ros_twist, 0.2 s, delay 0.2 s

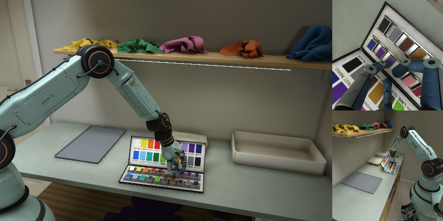R 398 -476 851, 8 -41 -91, -18 89 -41, 10, tips 0 1 145, 16 9 108, -17 9 109. Base. Camera -494 -592 1476, 91 20 -36, 22 -98 2

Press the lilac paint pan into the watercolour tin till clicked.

twist: {linear: {x: 0.005, y: -0.079, z: 0.054}, angular: {x: 0.00, y: 0.00, z: 0.00}}
gripper: {position: 0.009}
thumb: {thumb_x: 0.000, thumb_y: -0.005, thumb_z: 0.007}
index: {index_x: 0.000, index_y: 0.000, index_z: 0.000}
middle: {middle_x: 0.000, middle_y: 0.000, middle_z: 0.000}
cmd_vel: {linear: {x: 0.000, y: 0.000}, angular: {z: 0.00}}
